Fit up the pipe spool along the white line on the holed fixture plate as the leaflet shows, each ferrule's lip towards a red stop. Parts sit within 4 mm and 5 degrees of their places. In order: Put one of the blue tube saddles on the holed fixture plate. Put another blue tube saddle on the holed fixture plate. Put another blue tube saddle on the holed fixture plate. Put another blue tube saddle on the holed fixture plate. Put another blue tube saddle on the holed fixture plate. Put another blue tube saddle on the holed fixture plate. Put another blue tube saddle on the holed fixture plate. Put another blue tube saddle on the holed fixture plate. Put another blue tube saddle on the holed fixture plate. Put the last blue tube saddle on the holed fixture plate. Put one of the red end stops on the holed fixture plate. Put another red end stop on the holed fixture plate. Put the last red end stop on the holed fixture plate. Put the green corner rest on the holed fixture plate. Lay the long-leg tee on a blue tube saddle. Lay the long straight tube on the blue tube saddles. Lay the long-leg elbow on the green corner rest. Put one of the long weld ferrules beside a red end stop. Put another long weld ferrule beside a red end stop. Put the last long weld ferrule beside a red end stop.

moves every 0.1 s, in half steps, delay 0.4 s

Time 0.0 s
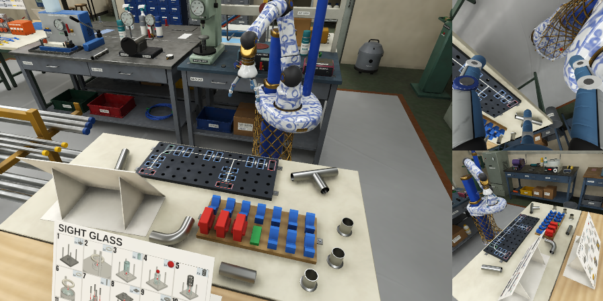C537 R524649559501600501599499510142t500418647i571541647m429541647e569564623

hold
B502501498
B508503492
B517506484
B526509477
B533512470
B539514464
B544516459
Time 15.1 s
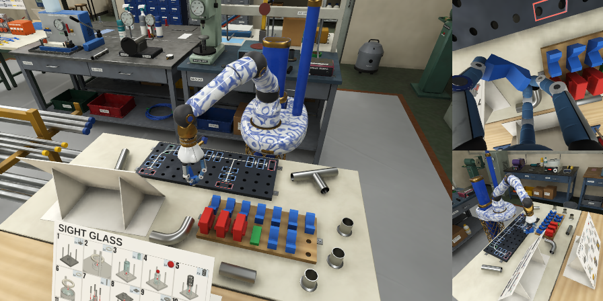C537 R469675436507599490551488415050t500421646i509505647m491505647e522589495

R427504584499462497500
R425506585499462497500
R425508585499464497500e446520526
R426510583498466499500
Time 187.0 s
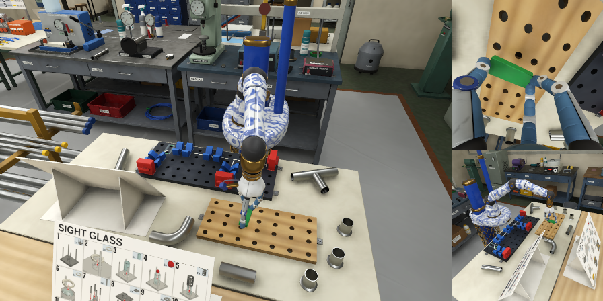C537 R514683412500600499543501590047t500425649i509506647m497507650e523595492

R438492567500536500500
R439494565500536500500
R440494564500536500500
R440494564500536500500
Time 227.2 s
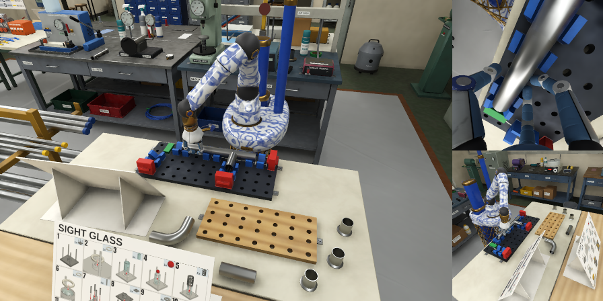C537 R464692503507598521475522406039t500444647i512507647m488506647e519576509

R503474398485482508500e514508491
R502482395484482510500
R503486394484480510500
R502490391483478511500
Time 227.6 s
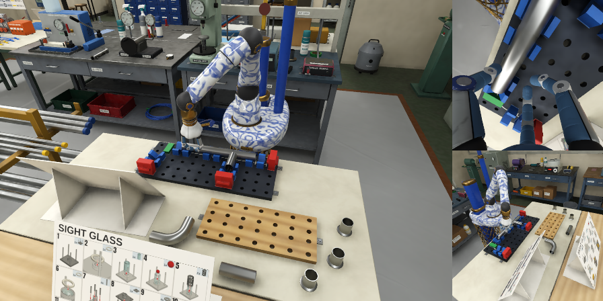C537 R464681491503599516479516403039t500444647i512507647m488506647e523574512

R501494393482478513500
R503494394482478513500
R503496394484478514500e510524471
R503500394483478516500e512528468
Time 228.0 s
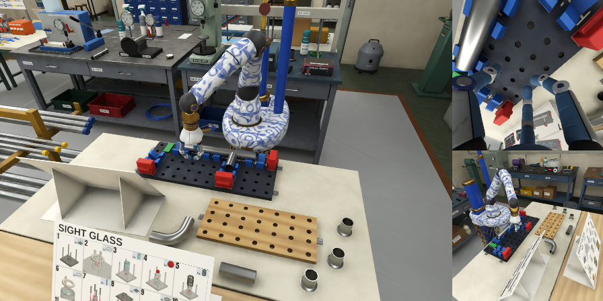C537 R464677468495600505493505400039t500444647i512507647m488506647e525577508

R504502392484476519500e509530469
R503502394484476519500e506534467
R501504393485478517500
R501508393486480518500
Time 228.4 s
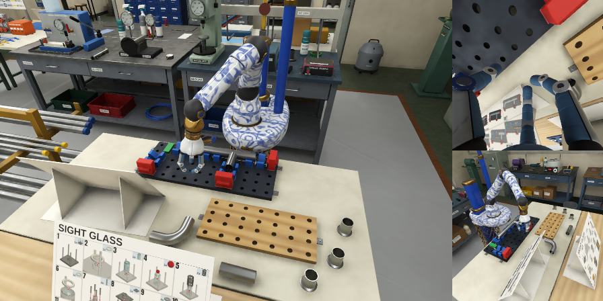C537 R464676445485599492509494401039t500444647i512507647m488506647e526582502

R501512393486480518500
R501514393486480518500
R500518394488482519500
R499526398489484517500
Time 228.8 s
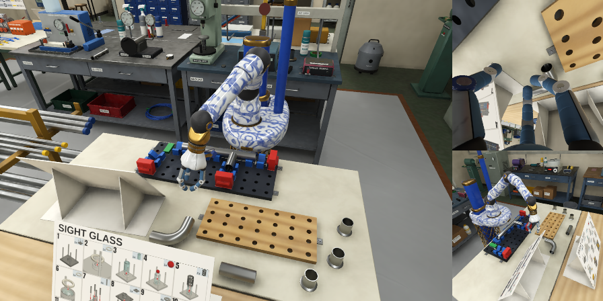C537 R464677422475595479526486404039t500444647i512507647m488506647e527591494

R496536408490486515500
R491548439493490510500
R491554470495494506500
R491536491
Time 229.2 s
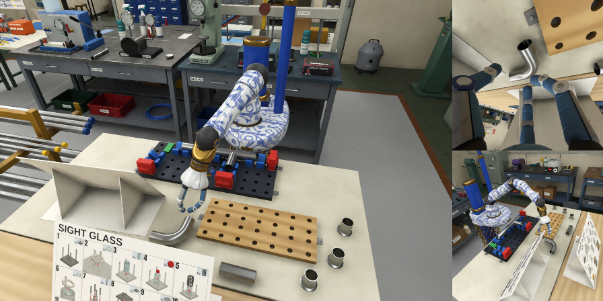C537 R464680399467589469541484410039t500444647i512507647m488506647e525605485

hold
hold
hold
R498502504498498499500
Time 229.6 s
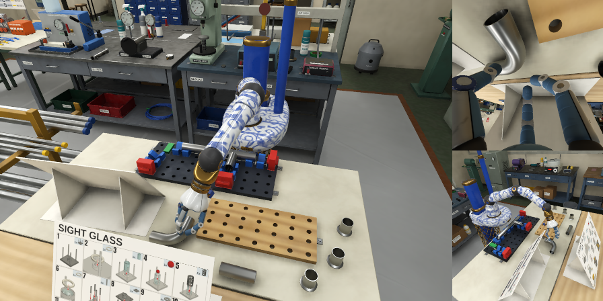C537 R463690388463586463547483413039t500444647i512507647m488506647e522616481

R499504506499498497500
R497508505499498497500
R496512500e499508497
R490518497
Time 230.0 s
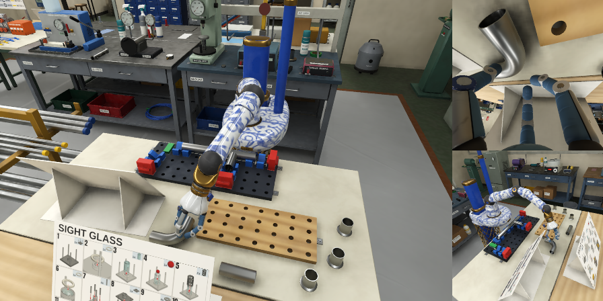C537 R462691388463585463547482414039t500444647i512507647m488506647e522615481

R488524496
R487528498
R487526498
R490522497
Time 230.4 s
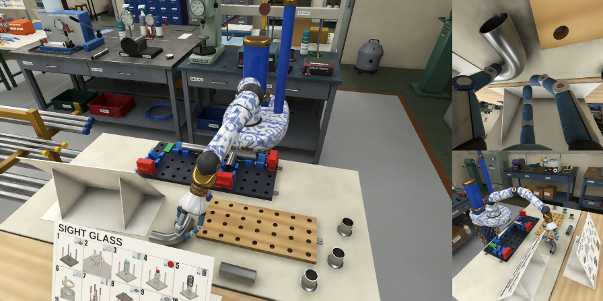C537 R461693388465585461548481414039t500444647i512507647m488506647e521616481

R492516498
hold
hold
hold
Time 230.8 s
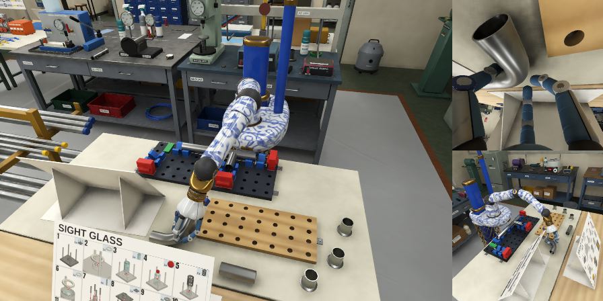C537 R459698388465585462548481414039t500444647i512507647m488506647e518620480

Rt500523500i495497500m505498500
Rt500520502
Rt500519501m504498500
Rt500518500i497497499m504496499
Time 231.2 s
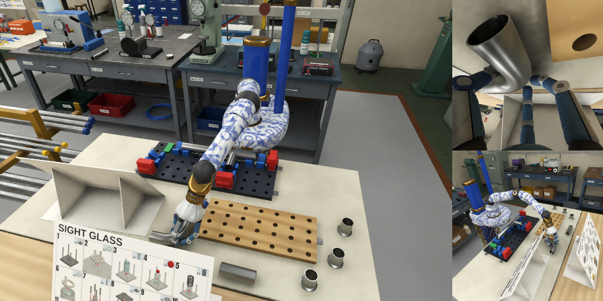C537 R458700388465585461548481414039t500444647i512507647m488506647e518621479

Rt500521498i495494497m505493497
Ri494491495m507488495
Ri493486493m509483492
Ri492482491m510479490
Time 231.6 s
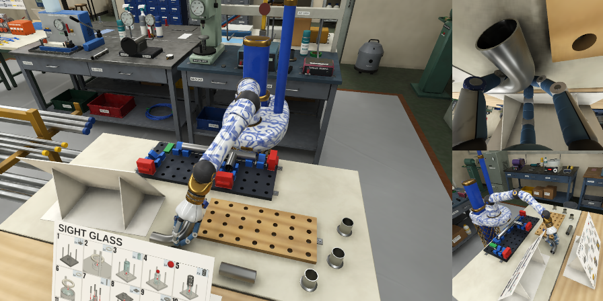C537 R458700388465585461548481414026t500461650i509508648m491508648e518621479

Ri491479489m510479489
hold
hold
hold
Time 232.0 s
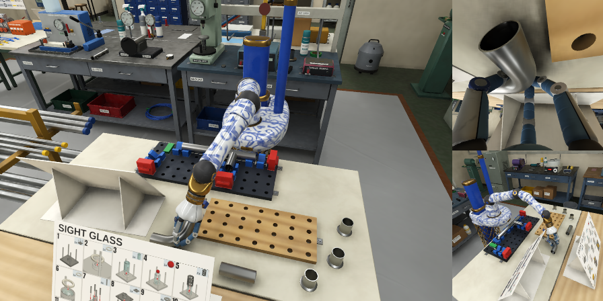C537 R458700388465585462548481414025t500461651i509507648m492508648e518621479

R500496500
R500490500
R500478500
R499466502
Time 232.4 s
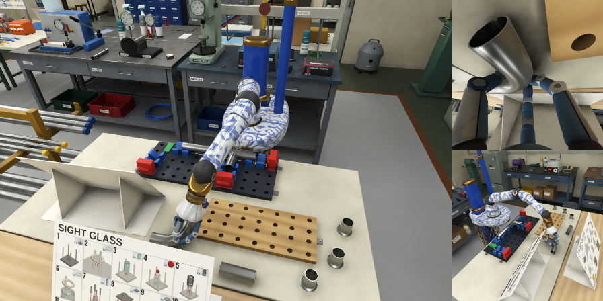C537 R458700388465585462548481414024t500458651i510503647m493504647e518621479

R499462502
R500464500
R500478500
hold
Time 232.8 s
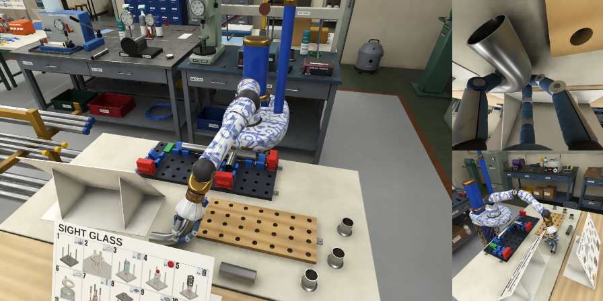C537 R458696388465585461548481414024t500457651i509502646m493503646e518619480

hold
hold
R499470506500506496500
R500440513502514487500
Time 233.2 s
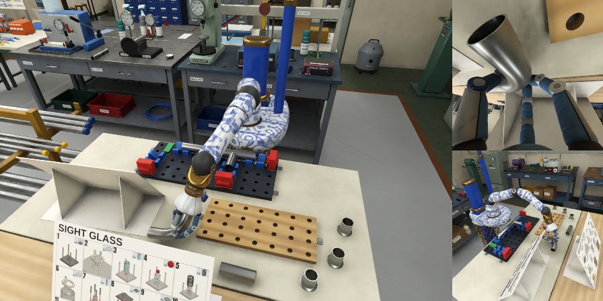C537 R458692388465585461548481414024t500457651i509502646m493503646e518616481

R500418527503522481500
R498412539504526479500
R496414552505528478500
R495422563506530476500e496454525
R496434570506532476500
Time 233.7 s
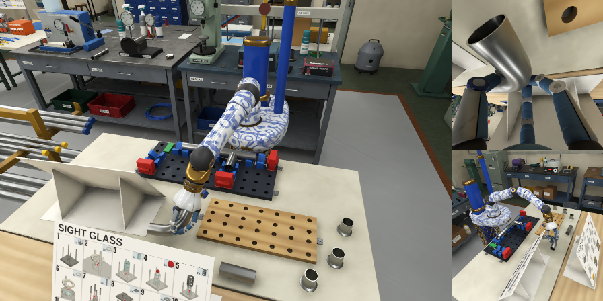C537 R458684390468588464541479411024t500457652i509502646m493503646e517611483

R496444572507532479500
R496452574507532479500
R495458576509532478500
R496464577511532479500
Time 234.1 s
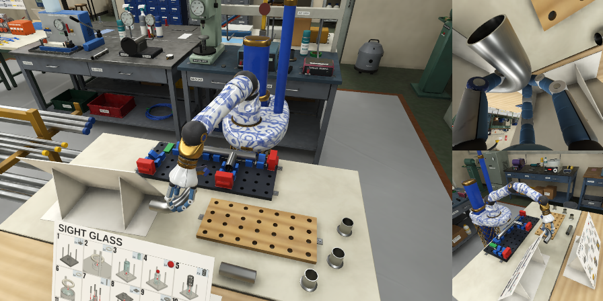C537 R458667401476593472518476405024t500457652i509502646m493503646e516601488

R496468577510532480500
R496472577512532481500
R496476579512532481500
R496482577514534482500
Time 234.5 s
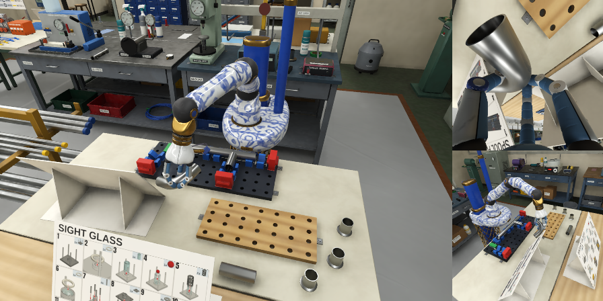C537 R457657416486597481492480402024t500456652i509502646m493503646e515592494

R498484578514534482500
R496486577514534485500e499486515
R496488574514538485500e501490512
R499492546512564490500e504500500
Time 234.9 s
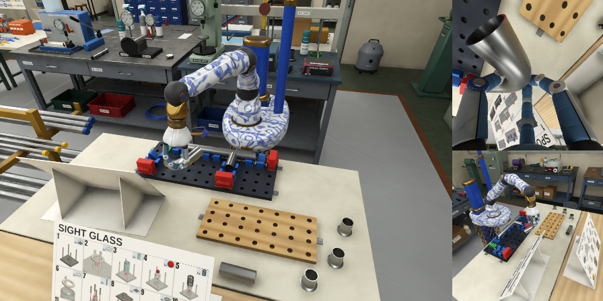C537 R457652433495599490467489406024t500456652i509502646m493503646e515585500

R500496518509594496500e509510487
R501500503507610499500e512516481
R500500500505612498500
R500500500504610500500
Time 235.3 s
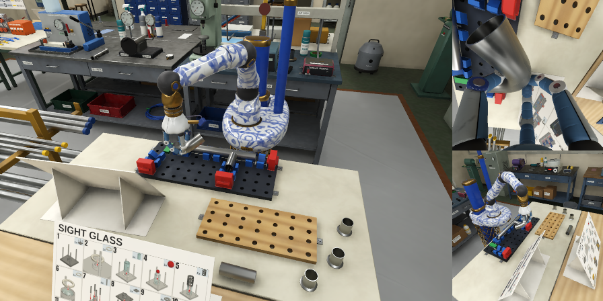C537 R457649448505600499441502419024t500456652i509502646m493503646e515583503

R502500501504602500500e515518480
R502498501503566499500
hold
hold
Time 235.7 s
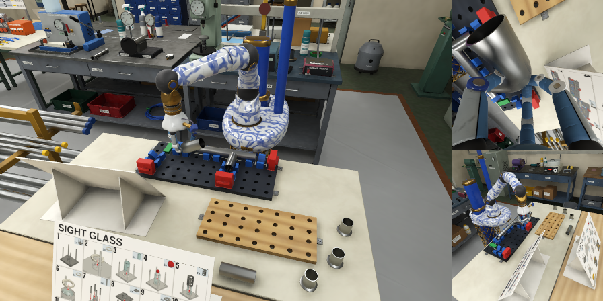C537 R457649449505600500401505485024t500456652i509502646m493503646e517586499

hold
hold
B500493500
B500481500
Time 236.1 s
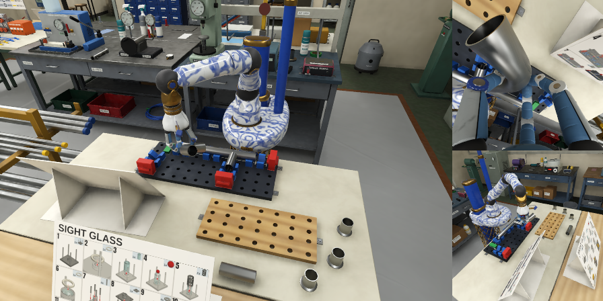C537 R457649449505600500403505524024t500456652i509502646m493503646e519587498

B500468500
B500459499
B499452499
B499450500
